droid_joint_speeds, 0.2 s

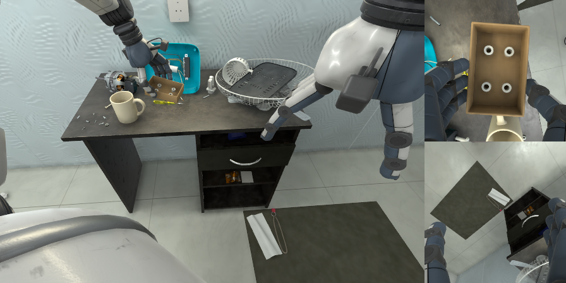R joints 170 3 54 100 -26 -67 -29, 460 24 1063, 0 0 -100, 0 100 0, 126, tips 0 -75 145, 23 74 147, 0 74 147, -23 74 147. L joints 155 37 -14 73 2 -52 -19, 625 536 903, 21 -21 -96, -93 -34 -13, 68, tips 0 45 145, 23 -40 147, 0 -40 147, -23 -40 147. Torso joints 122. Camera 216 45 1259, 58 39 -72, 56 -83 0

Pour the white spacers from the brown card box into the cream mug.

[0.01, 0.00, 0.00, 0.01, 0.00, 0.00, 0.00, 0.00, 0.000, 0.000, 0.000, 0.000, 0.000, 0.000, 0.000, 0.000, 0.000, 0.000, 0.000, 0.000, 0.46, -0.23, -0.54, 0.45, -0.14, 0.52, 0.27, 0.58, 0.000, 0.000, 0.000, 0.000, 0.000, 0.000, 0.000, 0.000, 0.000, 0.000, 0.000, 0.000, 0.000]
